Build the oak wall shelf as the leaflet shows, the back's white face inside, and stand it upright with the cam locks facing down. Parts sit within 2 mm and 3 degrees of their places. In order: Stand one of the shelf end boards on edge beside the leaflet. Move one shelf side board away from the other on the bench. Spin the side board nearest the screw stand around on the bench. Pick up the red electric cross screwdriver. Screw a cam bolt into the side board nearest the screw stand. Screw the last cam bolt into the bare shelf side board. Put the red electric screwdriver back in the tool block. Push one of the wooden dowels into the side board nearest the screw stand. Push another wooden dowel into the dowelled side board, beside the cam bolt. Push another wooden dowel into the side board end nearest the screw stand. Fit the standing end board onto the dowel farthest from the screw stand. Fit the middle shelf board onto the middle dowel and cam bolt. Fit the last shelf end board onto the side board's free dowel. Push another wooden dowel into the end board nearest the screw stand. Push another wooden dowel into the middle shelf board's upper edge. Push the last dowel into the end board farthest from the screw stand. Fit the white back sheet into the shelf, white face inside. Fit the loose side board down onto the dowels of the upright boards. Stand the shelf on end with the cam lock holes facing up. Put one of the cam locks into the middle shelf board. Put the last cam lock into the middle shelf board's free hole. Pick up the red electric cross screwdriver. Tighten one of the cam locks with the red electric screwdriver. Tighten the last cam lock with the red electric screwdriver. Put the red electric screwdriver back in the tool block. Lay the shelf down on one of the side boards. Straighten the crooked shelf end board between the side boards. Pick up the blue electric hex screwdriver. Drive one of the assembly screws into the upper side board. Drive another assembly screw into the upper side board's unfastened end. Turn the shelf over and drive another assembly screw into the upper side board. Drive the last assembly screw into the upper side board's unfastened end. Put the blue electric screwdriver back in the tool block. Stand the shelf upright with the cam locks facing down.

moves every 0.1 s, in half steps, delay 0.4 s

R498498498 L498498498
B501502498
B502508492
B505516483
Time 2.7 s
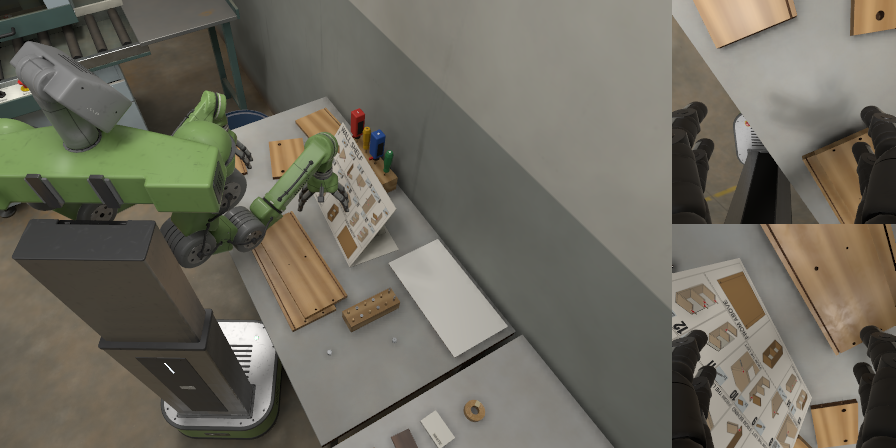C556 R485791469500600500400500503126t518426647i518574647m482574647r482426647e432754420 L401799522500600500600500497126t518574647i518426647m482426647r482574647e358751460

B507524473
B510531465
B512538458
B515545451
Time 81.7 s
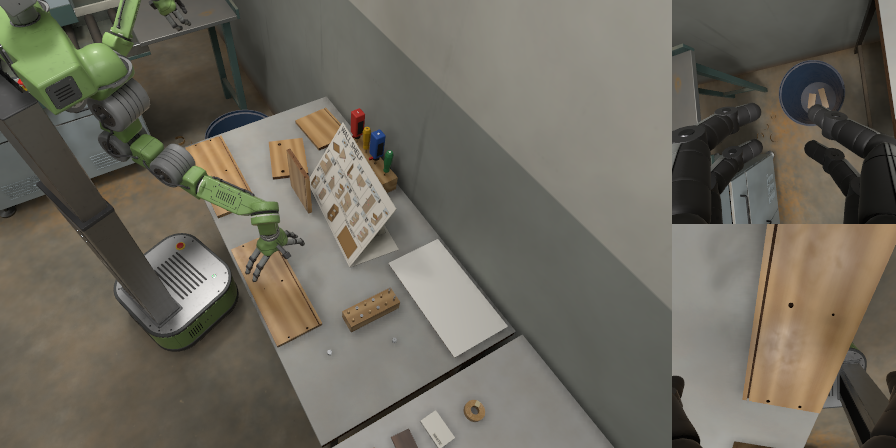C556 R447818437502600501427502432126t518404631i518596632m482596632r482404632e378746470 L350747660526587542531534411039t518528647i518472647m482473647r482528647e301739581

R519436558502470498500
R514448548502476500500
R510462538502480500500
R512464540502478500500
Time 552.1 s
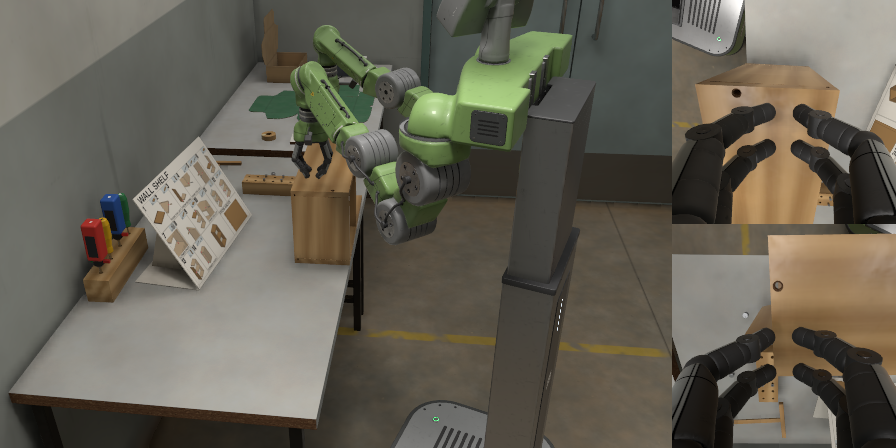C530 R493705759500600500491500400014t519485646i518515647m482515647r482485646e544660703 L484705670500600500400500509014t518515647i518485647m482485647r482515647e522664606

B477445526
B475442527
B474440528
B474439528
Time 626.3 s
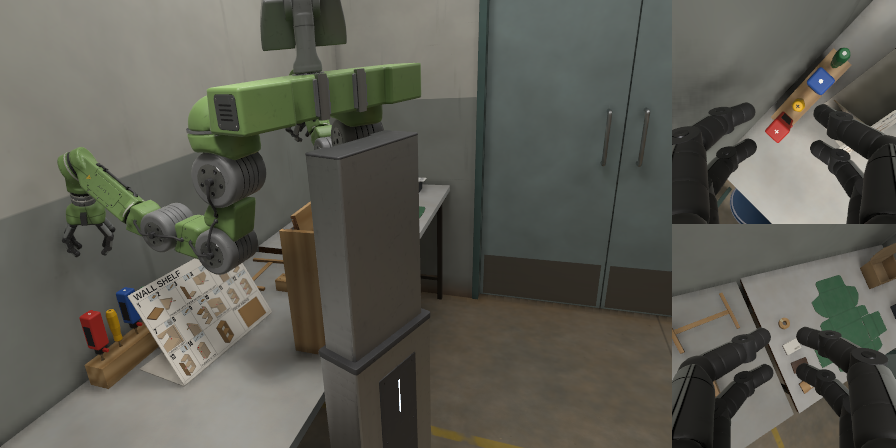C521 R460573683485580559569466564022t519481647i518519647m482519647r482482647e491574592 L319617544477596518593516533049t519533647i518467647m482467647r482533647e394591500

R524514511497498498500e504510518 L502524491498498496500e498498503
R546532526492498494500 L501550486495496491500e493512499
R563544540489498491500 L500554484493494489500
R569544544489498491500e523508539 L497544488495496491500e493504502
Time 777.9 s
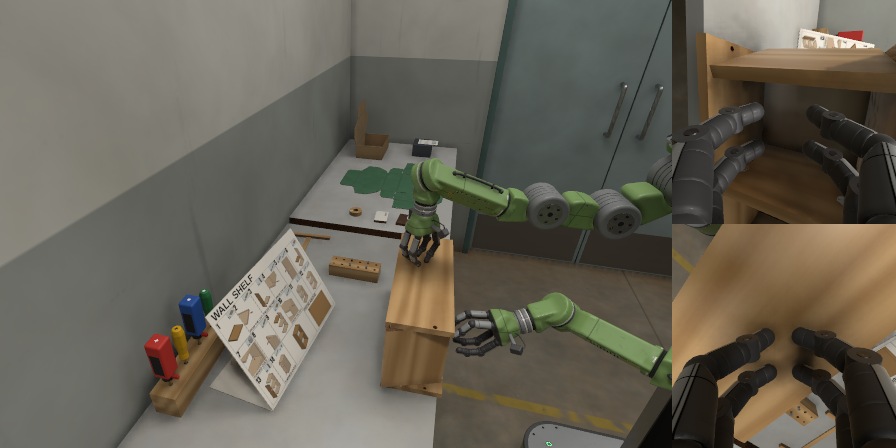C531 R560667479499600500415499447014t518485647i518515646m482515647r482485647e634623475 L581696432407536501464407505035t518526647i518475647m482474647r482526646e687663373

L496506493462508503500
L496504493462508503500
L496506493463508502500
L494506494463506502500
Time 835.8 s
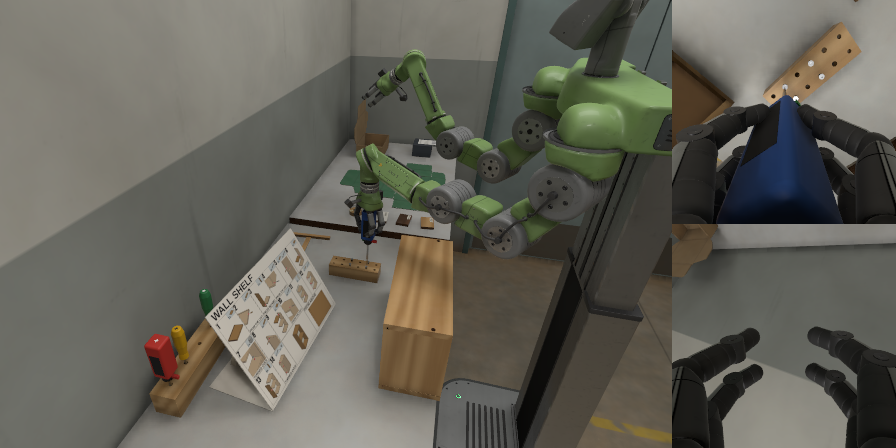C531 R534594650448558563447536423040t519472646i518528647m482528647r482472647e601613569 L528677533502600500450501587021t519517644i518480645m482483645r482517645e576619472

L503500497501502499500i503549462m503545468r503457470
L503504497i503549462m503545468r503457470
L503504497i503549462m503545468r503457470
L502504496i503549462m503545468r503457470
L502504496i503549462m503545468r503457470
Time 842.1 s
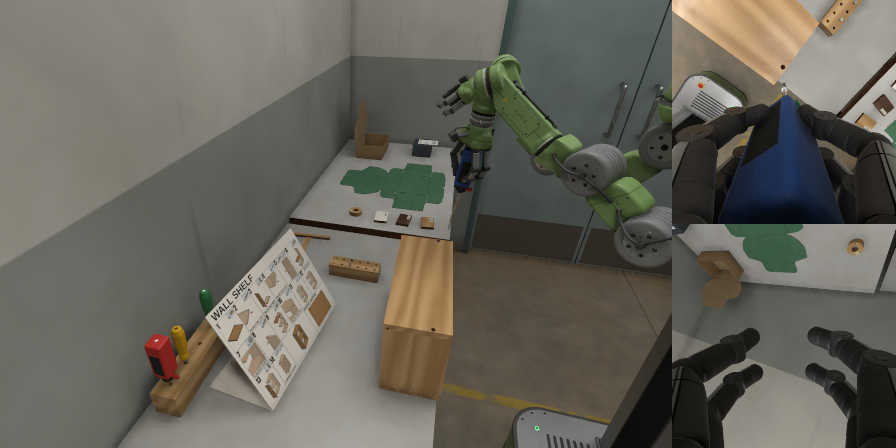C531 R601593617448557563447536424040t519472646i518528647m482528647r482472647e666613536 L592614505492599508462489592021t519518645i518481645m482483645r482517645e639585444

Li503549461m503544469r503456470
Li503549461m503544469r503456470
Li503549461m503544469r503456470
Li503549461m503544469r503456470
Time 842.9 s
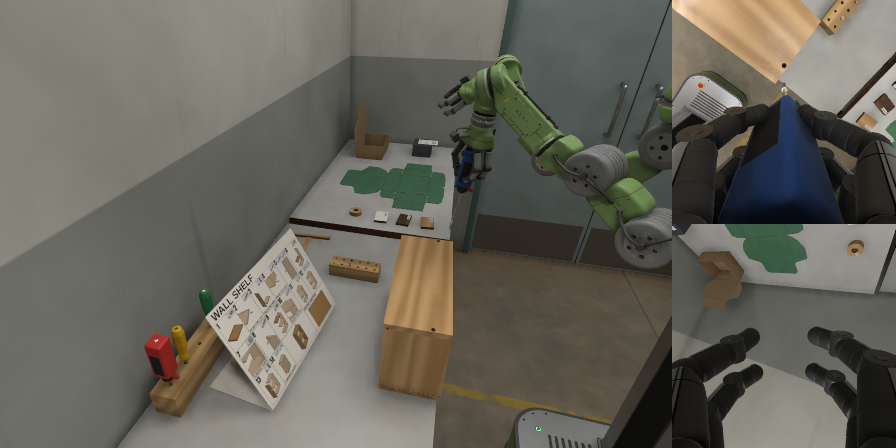C531 R601594616448557563447536424040t519472646i518528647m482528647r482472647e666614536 L593614505492599508462489592021t519518645i518481645m482483645r482517645e640585444

L497452511497494497500i503549461m503544469r504456470
L494470514497492494500i503549461m503544469r504456470
Re497498503 L490500512496492493500i503549461m503544469r504456470e477482525
L487528510493490490500i503549461m503544469r504456470
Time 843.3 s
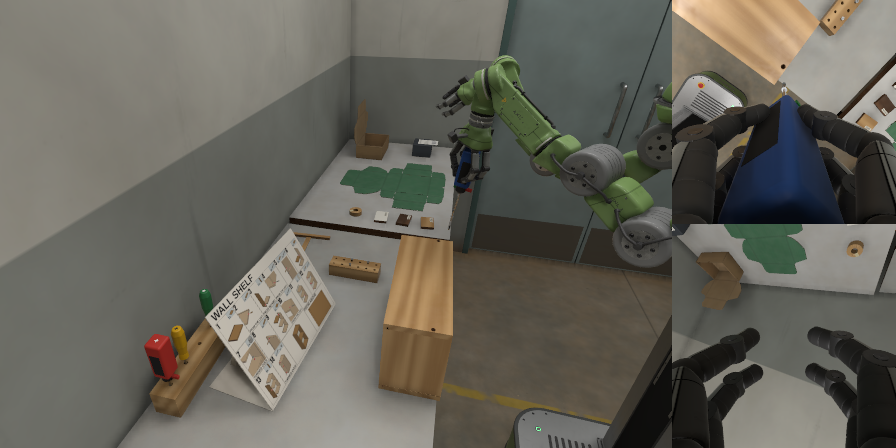C531 R600594617448558563447536424040t519472646i518528647m482528647r482472647e666614536 L591614506493599508462490592021t519518645i518481645m482483645r482517645e639584444

L486548505493488490500i503549461m503544469r504456470
L484554501495488491500i503549461m503544469r504456470
L489540497496494496500i503549461m503544469r504456470
L497514494499498499500i503549461m503544469r504456470
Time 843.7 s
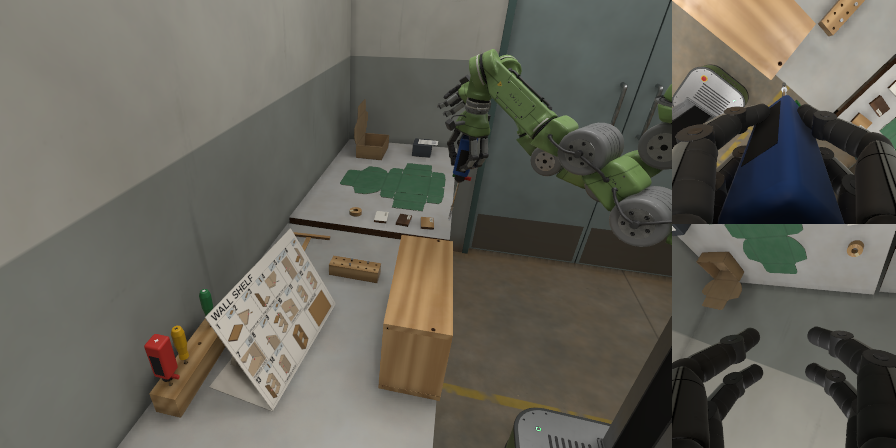C531 R600594617448558563447536424040t519472646i518528647m482528647r482472647e666614536 L590608509496600505457494590021t519518645i518481645m482483645r482517645e636574448

Li503549461m503544469r504456470
Li503549461m503544469r504456470
Li503549461m503544469r504456470
Li503549461m503544469r504456470
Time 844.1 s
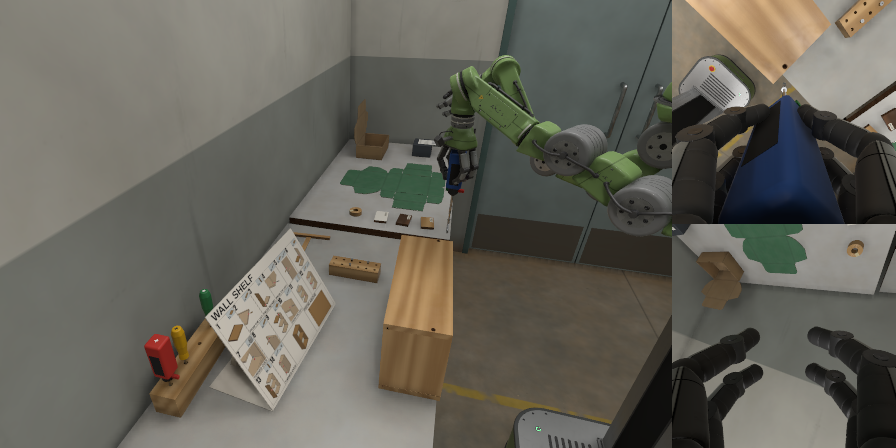C531 R600594617448558563447536424040t519472646i518528647m482528647r482472647e666614536 L586619510503600499450502587021t519518645i518481645m482483645r482517645e631577452

L503498494i503549461m504544469r504456470
Li503549461m504544469r504456470
L504498493i503549461m504544469r504456470
Li503549461m504544469r504456470
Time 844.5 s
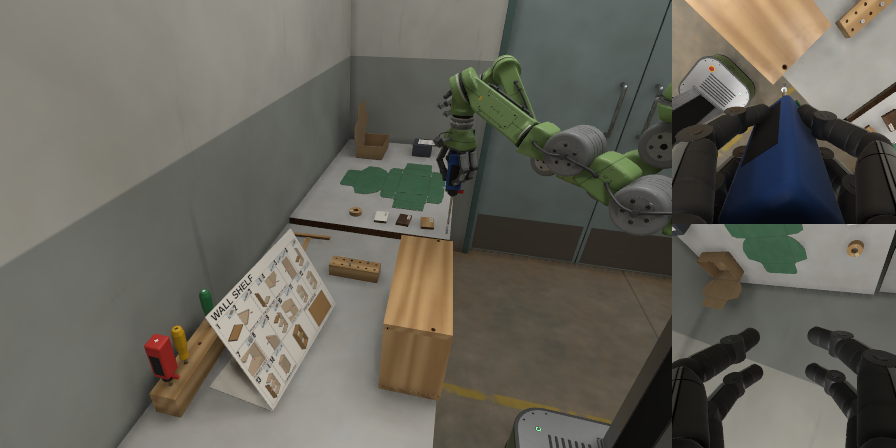C531 R600594617448558563447536424040t519472646i518528647m482528647r482472647e666614536 L586619510503600500450502587021t519518645i518481645m482483645r482517645e631577452

Li503549461m504544469r504456470
Li503549461m504544469r504456470
L502496493i503549461m504544469r504456470
L495500489501500501500i503549461m504544470r504456471
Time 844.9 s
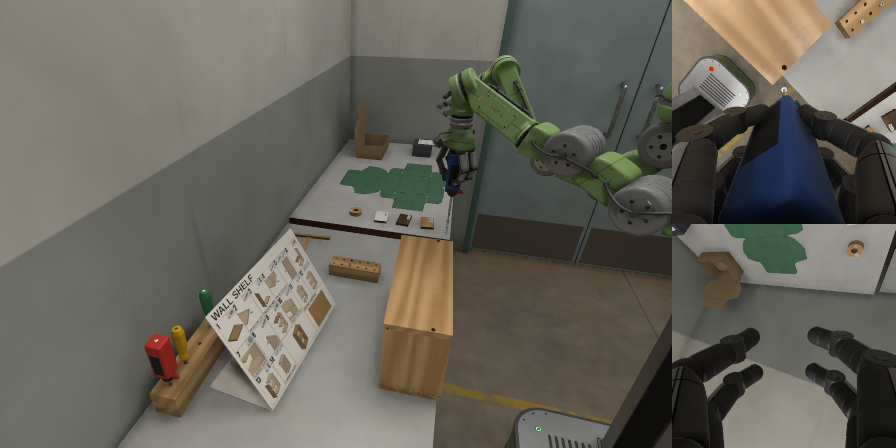C531 R600594617448558563447536424040t519472646i518528647m482528647r482472647e666614536 L586619510503600500450502587021t519518645i518481645m482483645r482517645e631577452

L489502483i503549461m504544470r504456471
L486504480i503549461m504544470r504456471
L484502480i503549461m504544470r504456471
L485504481501500501500i503549461m504544470r504456471
L488502484i503549461m504544470r504456471
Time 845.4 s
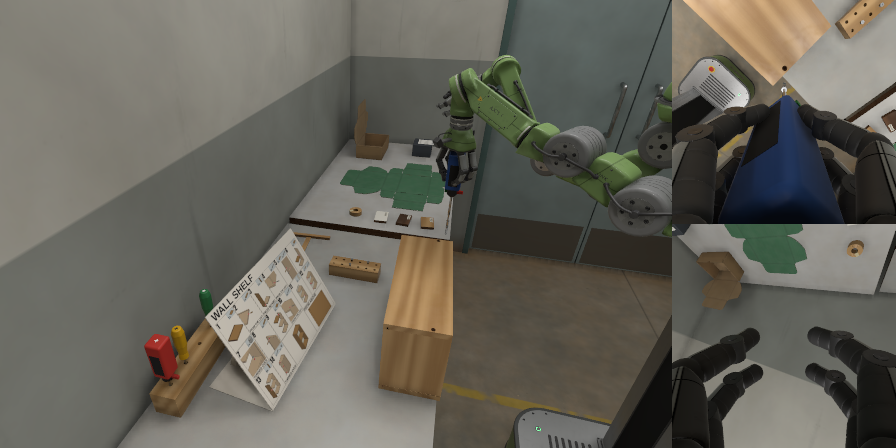C531 R600594617448558563447536424040t519472646i518528647m482528647r482472647e666614536 L585620510502600500450501587021t519518645i518481645m482483645r482517645e631578451

Li503549461m504544470r504456471
Li503549461m504544470r504456471
Li503549461m504544470r504456471
Li503549461m504544470r504456471
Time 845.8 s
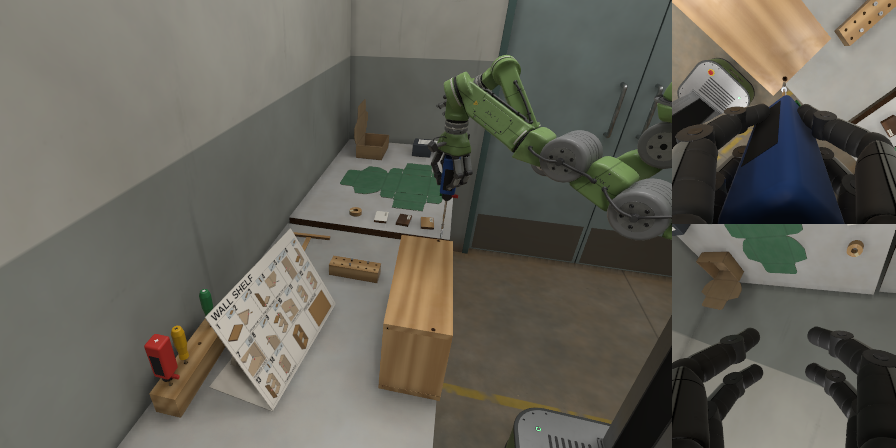C531 R600594617448558563447536424040t519472646i518528647m482528647r482472647e666614536 L581621507502600501450500587021t519518645i518481645m482483645r482517645e629580450

Li503549461m504544470r504456471
Li503549461m504544470r504456471
L502498493i503549461m504544470r504456471
L502502493i503549461m504544470r504456471
L503506494i503549461m504544470r504456471
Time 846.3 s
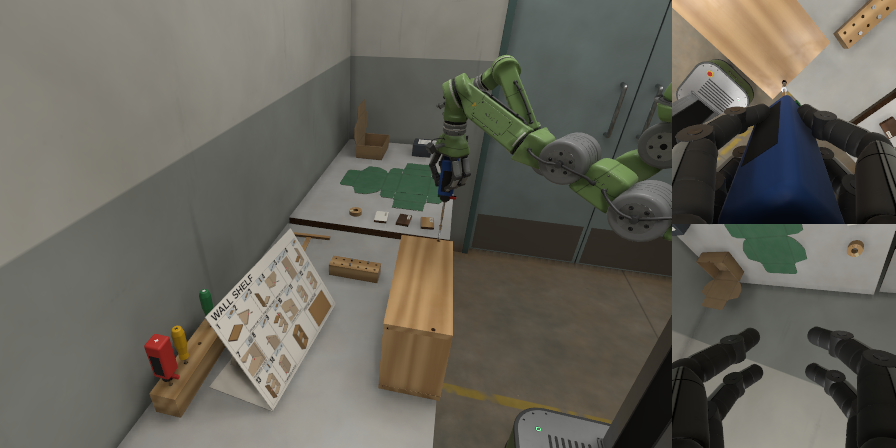C531 R600594617448558563447536424040t519472646i518528647m482528647r482472647e666614536 L580622506502600501450500587021t519518645i518481645m482483645r482517645e629580449

L504506496i503549461m504544470r504456471
L506506494i503549461m504544470r504456471
L504506493i503549461m504544470r504456471
L503508494i503549461m504544470r504456471
L503510494i503549461m504544470r504456471
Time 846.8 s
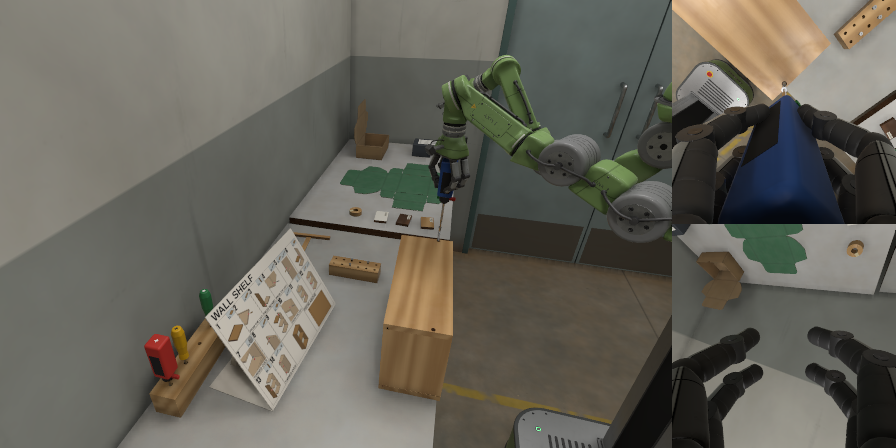C531 R600594617448558563447536424040t519472646i518528647m482528647r482472647e666614536 L580623506502600501450500587021t519518645i518481645m482483645r482517645e628581449

L504514493i503549461m504544470r504456471
L503512494i503549461m504544470r504456471
L504508496i503549461m504544470r504456471
Li503549461m504544470r504456471
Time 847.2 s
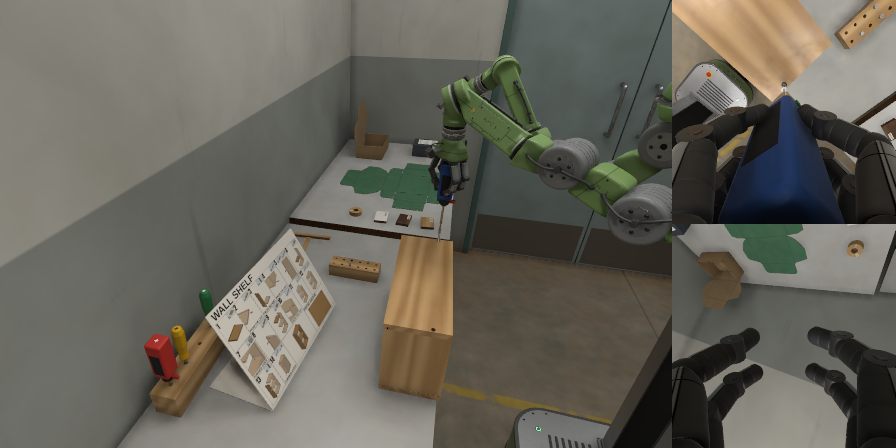C531 R600594617448558563447536424040t519472646i518528647m482528647r482472647e666614536 L580625506502600501450500587021t519518645i518481645m482483645r482517645e628583449

Li503549461m504544470r504456471
L503502494i503549461m504544470r504456471
Li503549461m504544470r504456471
Li503549461m504544470r504456471
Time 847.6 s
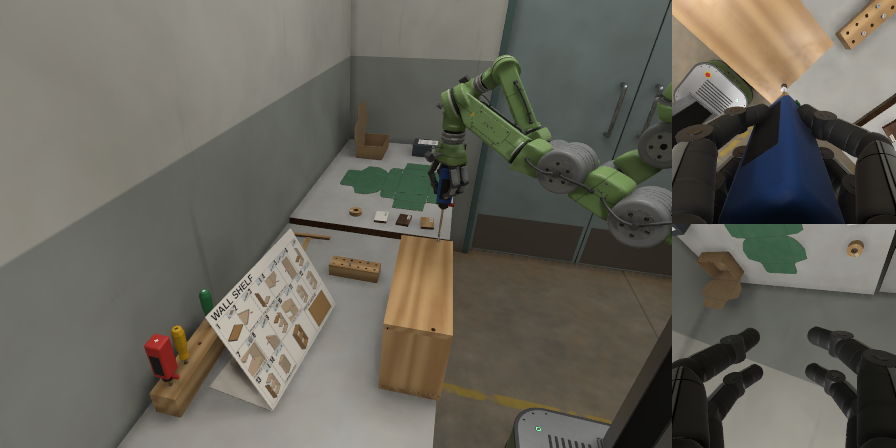C531 R600594617448558563447536424040t519472646i518528647m482528647r482472647e666614536 L580628506501600501450500587021t519518645i518481645m482483645r482517645e629586449

L503504494i503549461m504544470r504456471
Li503549461m504544470r504456471
Li503549461m504544470r504456471
Li503549461m504544470r504456471
Li503549461m504544470r504456471
Li503549461m504544470r504456471
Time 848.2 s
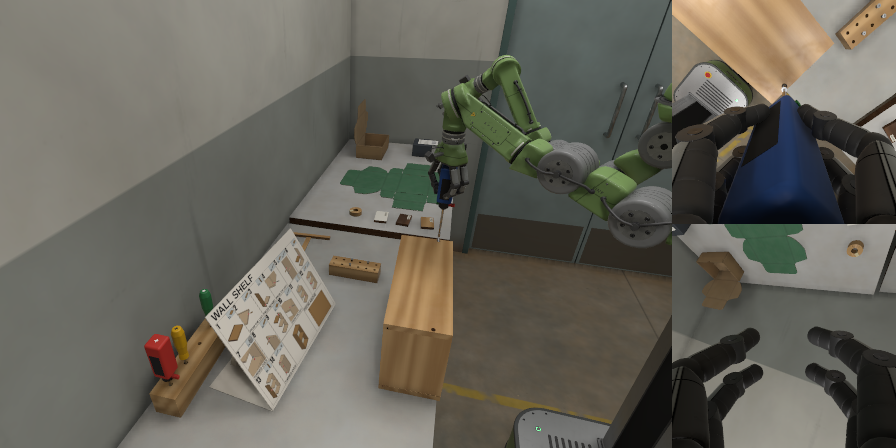C531 R600594617448558563447536424040t519472646i518528647m482528647r482472647e666614536 L580628506501600501450500587021t519518645i518481645m482483645r482517645e629586449

Li503549461m504544470r504456471
L503504494i503549461m504544470r504456471
Li503549461m504544470r504456471
Li503549461m504544470r504456471
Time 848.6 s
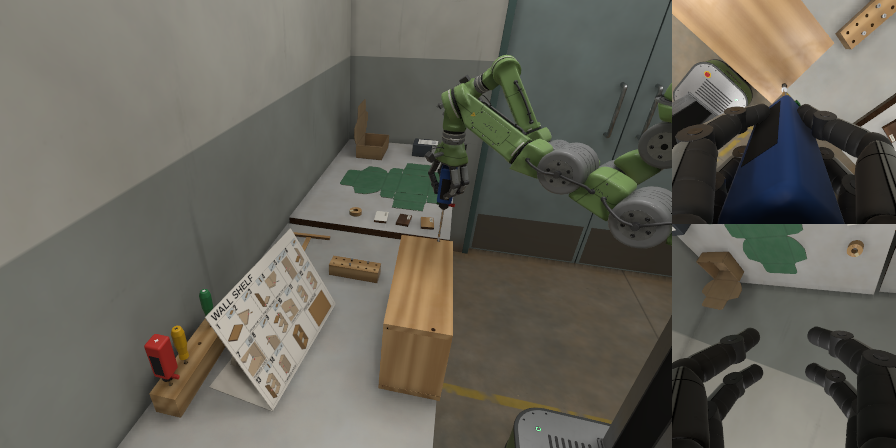C531 R600594617448558563447536424040t519472646i518528647m482528647r482472647e666614536 L580628506501600501450500586021t519518645i518481645m482483645r482517645e629586449

Li503549461m504544470r504456471
L503506494i503549461m504544470r504456471
L503508494i503549461m504544470r504456471
L503510494i503549461m504544470r504456471
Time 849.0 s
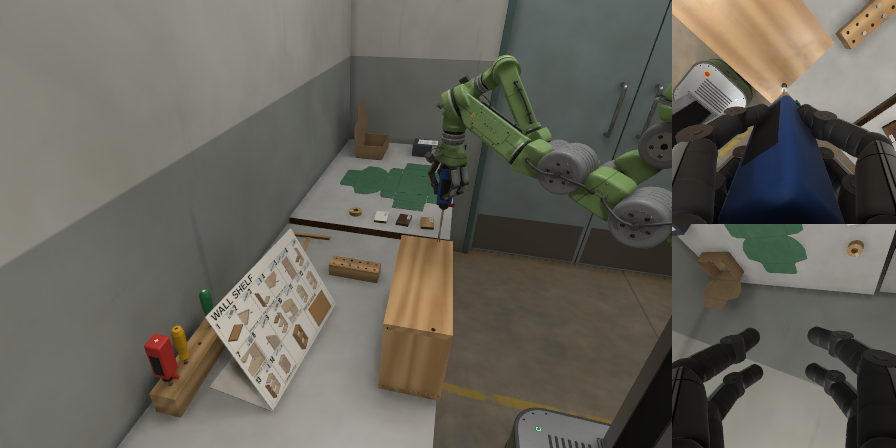C531 R600594617448558563447536424040t519472646i518528647m482528647r482472647e666614536 L580628506502600501450500586021t519518645i518481645m482483645r482517645e629586449

L503512494i503549461m504544470r504456471
L503516497499502499500i503549461m504544470r504456471
L503518500i503549461m504544470r504456471
L504520502i503549461m504544470r504456471
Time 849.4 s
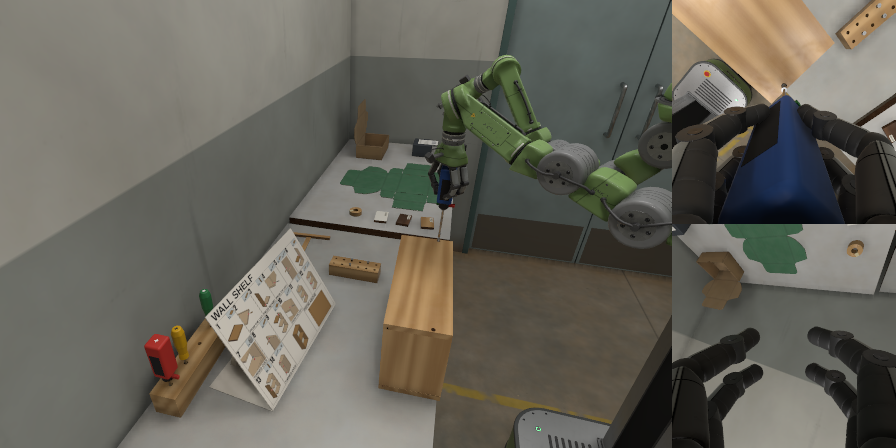C531 R600594617448558563447536424040t519472646i518528647m482528647r482472647e666614536 L580628506501600501449500586021t519518645i518481645m482483645r482517645e629586449

L504522502i503549461m504544470r504456471
L503522500i503549461m504544470r504456470
L503522500t499467480i500547468m500545468r500455468
L503522500
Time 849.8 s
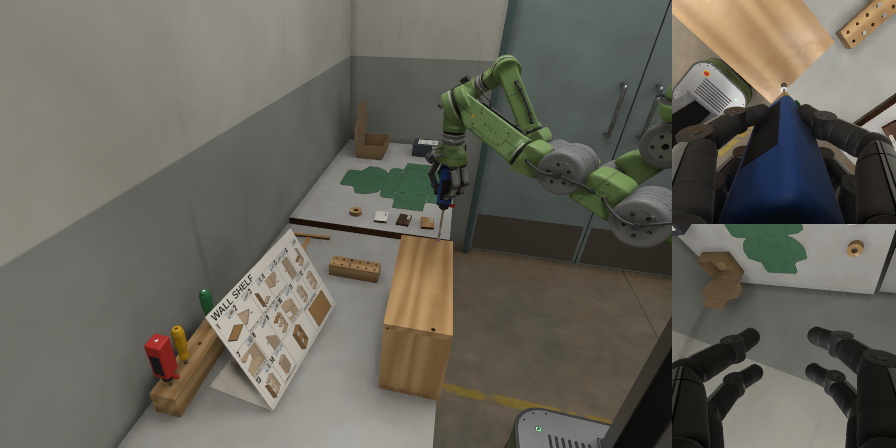C531 R601594617448558563447536424040t519472646i518528647m482528647r482472647e666614536 L580628506502600501449500586021t519518645i518481645m482483645r482517645e628586449

hold
hold
L503522497
hold
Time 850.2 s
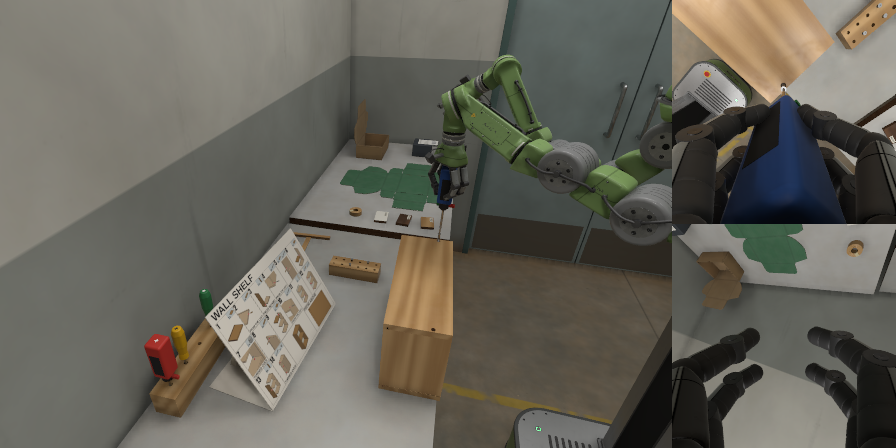C531 R601594616448558563447536424040t519472646i518528647m482528647r482472647e666614536 L580629507501600501449500586021t519517644i518481645m482483644r482517645e628586450

hold
L503520500
L503520500
L503520497
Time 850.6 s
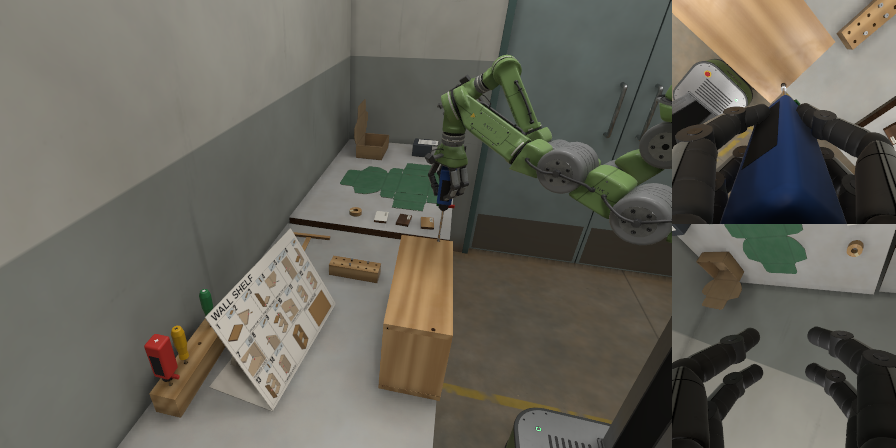C531 R600594617448558563447536424040t519472646i518528647m482528647r482472647e666614536 L580629507501600500449501586020t520517644i518481645m482483644r482517645e628586450

L503520497
hold
L501520499
hold
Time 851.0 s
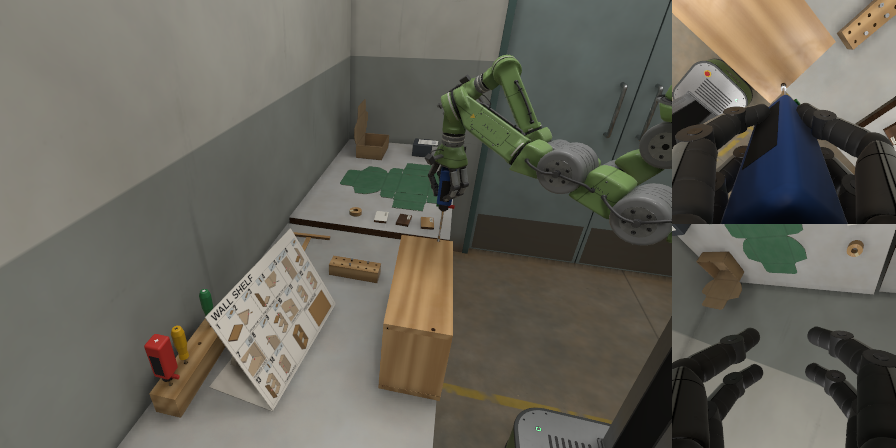C531 R601594617448558563447536424040t519472646i518528647m482528647r482472647e666614536 L581630507501600500449501586020t520517644i518480645m482484644r482517645e628586450

L503520497
hold
hold
L501518499
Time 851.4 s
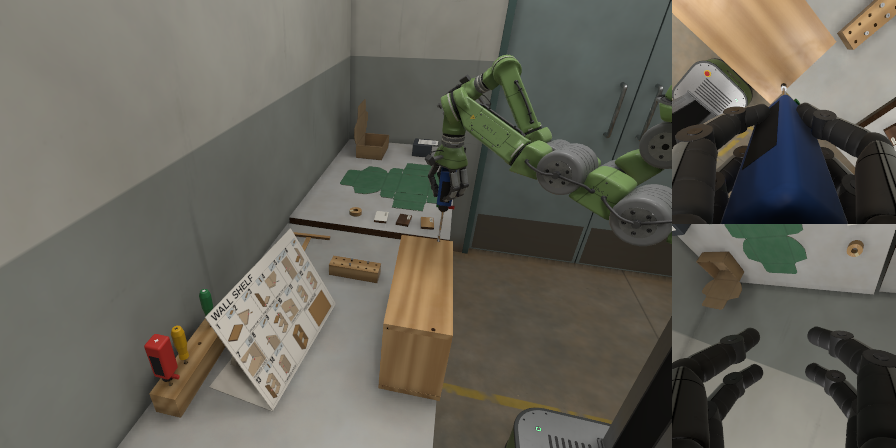C531 R601594617448558563447536424040t519472646i518528647m482528647r482472647e666614536 L580630507501600500449501586020t520517644i518481645m482484644r482517645e628587450

L501518499
L503518497
L503518497
hold
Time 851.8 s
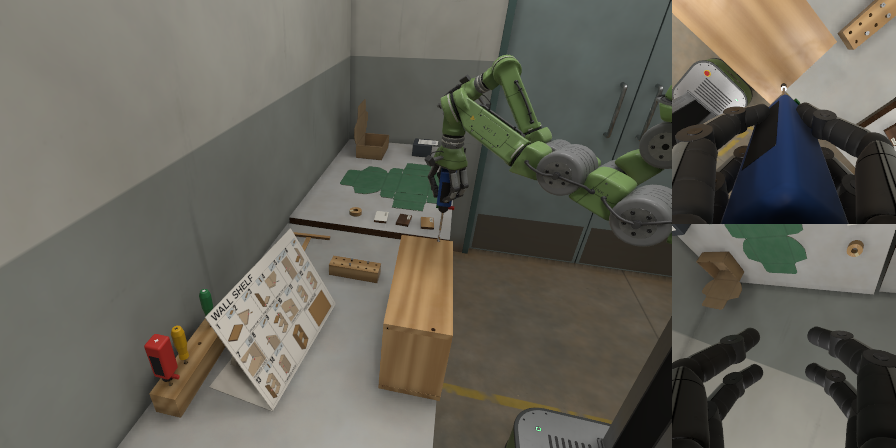C531 R600594617448558563447536424040t519472646i518528647m482528647r482472647e666614536 L581631507502600500448501586020t521517644i518481645m482484644r482517644e628587450

L503518497
hold
hold
L501518499
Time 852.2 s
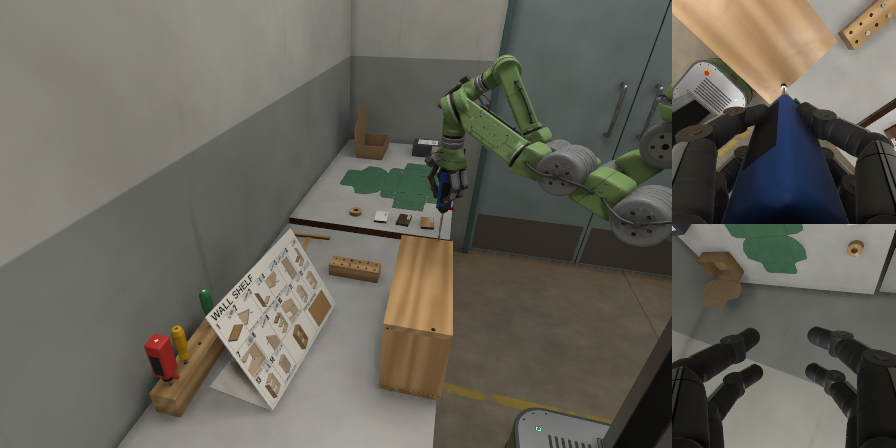C531 R600594617448558563447536424040t519472646i518528647m482528647r482472647e666614536 L581631507502600500448501586020t521517644i518481645m482484644r482517644e628587450

hold
L503516497
L503516497
L503516497
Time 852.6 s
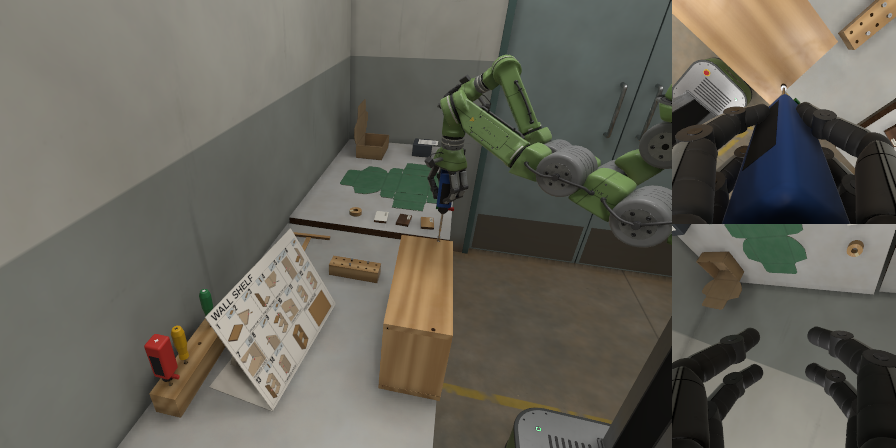C531 R600594617448558563447536424040t519472646i518528647m482528647r482472647e666614536 L581632507502600500448501585020t521517644i518481645m482485644r482517644e628588450

L503516497
L503516497
Li501548467m501542469
L503516497
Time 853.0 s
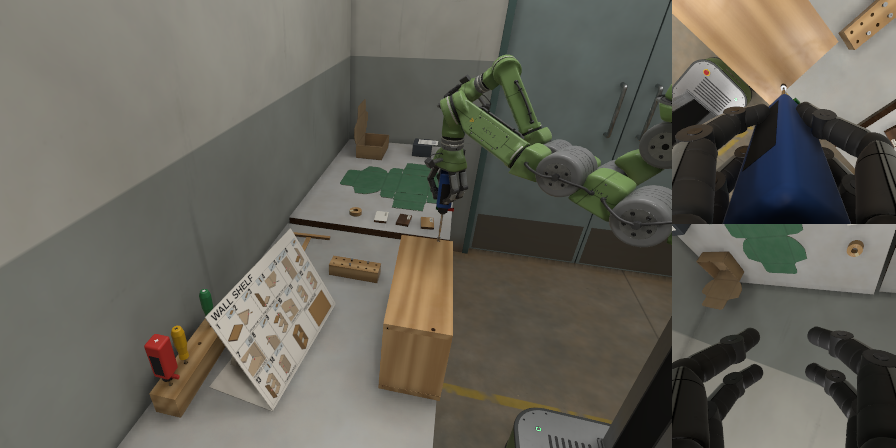C531 R600594617448558563447536424040t519472646i518528647m482528647r482472647e666614536 L581632507502600500448501585020t521517644i518481645m482485644r482517644e628588450

hold
hold
hold
hold
